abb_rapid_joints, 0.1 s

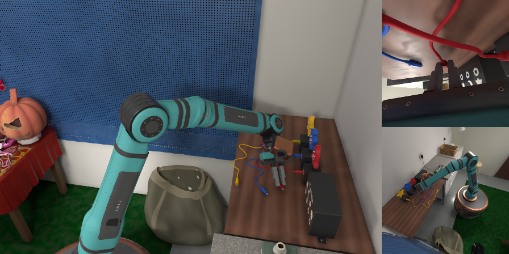R joints -16 21 96 -43 85 124, 789 45 31, -6 -72 -69, 100 -8 0, 12. Base. Camera 287 -709 873, 18 81 -56, 97 -23 -3
MoveAbsJ [-16.0,20.8,96.3,-43.0,84.8,123.7], vmax, fine, tool0;
g_MoveTo 11.8;
Set_base [0.0,0.0,0.0];

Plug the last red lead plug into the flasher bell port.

MoveAbsJ [-15.9,17.0,99.0,-47.5,78.8,116.2], vmax, fine, tool0;
g_MoveTo 0.0;
